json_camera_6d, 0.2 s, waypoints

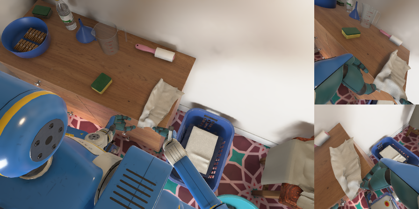R -2 111 975, -73 -30 61, 64 -1 77, 0, tips 15 38 126, 17 52 126, 6 45 63. L -123 86 985, 81 4 58, 45 60 -67, 25, tips 15 -19 124, 15 -75 125, 6 -44 74. Base. Camera 1791, 2 -37 -93
{"right": {"position": [-0.002, 0.111, 0.975], "rotation": [0.228, -0.953, -0.200, 0.641, -0.008, 0.767], "gripper": 0.000, "thumb": [0.015, 0.038, 0.126], "index": [0.017, 0.052, 0.126], "middle": [0.006, 0.045, 0.063]}, "left": {"position": [-0.123, 0.086, 0.985], "rotation": [0.371, -0.800, -0.471, 0.446, 0.599, -0.665], "gripper": 0.025, "thumb": [0.015, -0.019, 0.124], "index": [0.015, -0.075, 0.125], "middle": [0.006, -0.044, 0.074]}, "base": [0.000, 0.000, 0.000]}

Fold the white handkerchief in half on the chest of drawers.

{"right": {"position": [-0.002, 0.111, 0.975], "rotation": [0.228, -0.953, -0.200, 0.641, -0.008, 0.767], "gripper": 0.000, "thumb": [0.016, 0.054, 0.121], "index": [0.018, 0.039, 0.121], "middle": [0.006, 0.045, 0.063]}, "left": {"position": [-0.120, 0.088, 0.985], "rotation": [0.407, -0.731, -0.548, 0.423, 0.682, -0.596], "gripper": 0.025, "thumb": [0.015, -0.019, 0.124], "index": [0.015, -0.075, 0.126], "middle": [0.006, -0.044, 0.075]}, "base": [0.000, 0.000, 0.000]}
